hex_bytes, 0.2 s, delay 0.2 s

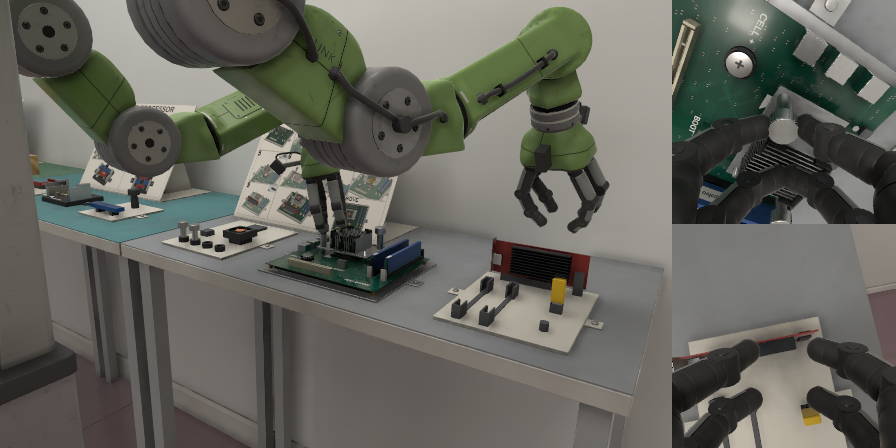R 338 173 742, 30 91 30, 71 0 -71, 30, tips 18 -23 147, 18 23 147, -18 23 147, -18 -23 147. L -3 238 923, 21 98 -2, 9 0 100, 12, tips 19 13 146, 18 -15 145, -18 -3 145, -18 5 145. Base. Camera 1192, 0 25 97, 100 -1 0

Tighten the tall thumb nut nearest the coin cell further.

8007FB7FE800800800C358008008008008008008008008008008008008007C58018B5801B58FFF800800800800800800800800800800800800800800800
